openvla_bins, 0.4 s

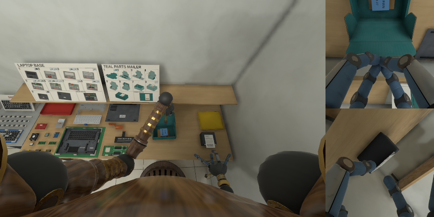R 411 376 1021, 0 -58 81, 1 -81 -58, 30, tips 0 -24 179, 143 0 161, 0 25 179, -139 0 163. L 12 21 978, -2 27 96, -68 70 -21, 0, tips 0 11 178, 15 2 178, 1 -8 177, -14 2 178. Base. Head 0 60. Camera 1169, 0 -50 -87

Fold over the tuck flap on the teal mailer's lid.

134 124 133 136 128 126 39 128 128 128 128 128 128 128 128 128 127 128 127 128 128 127 128 128 127 0 128 128 128 128 128 128 128 128 128 128 128 128 128 128 128 128 128
